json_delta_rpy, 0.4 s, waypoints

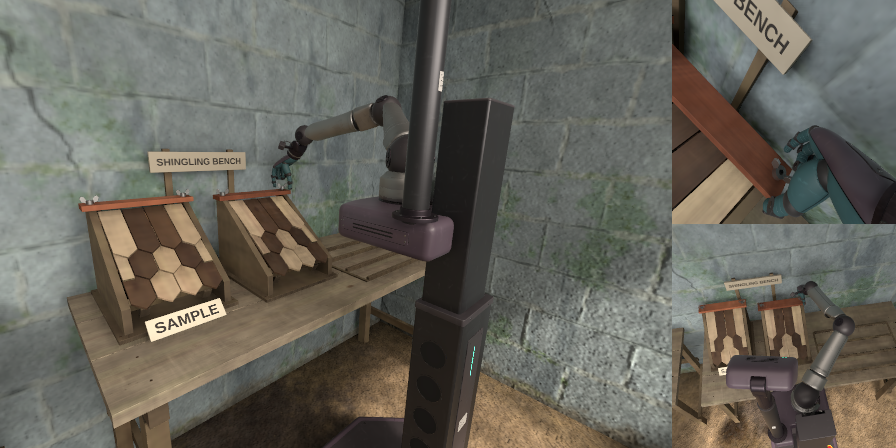R 744 -105 1078, 1 -3 -100, 98 19 0, 48, tips 15 4 125, 15 91 126, 6 44 74, -10 40 66, -22 39 59. Base. Camera -386 706 1264, 68 -69 -25, -71 -71 4

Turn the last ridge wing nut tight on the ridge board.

{"arm": {"position": {"x": -0.8, "y": -4.4, "z": 2.2}, "rotation": {"roll": 0.5, "pitch": 0.0, "yaw": 10.8}, "grip": 0.32, "thumb": {"thumb_x": 0.0, "thumb_y": 12.2, "thumb_z": -1.2}, "index": {"index_x": 0.0, "index_y": -12.0, "index_z": -0.2}, "middle": {"middle_x": -0.3, "middle_y": 0.0, "middle_z": 0.4}, "ring": {"ring_x": -0.1, "ring_y": 0.0, "ring_z": 0.0}, "little": {"little_x": 0.2, "little_y": 0.5, "little_z": -0.5}}}
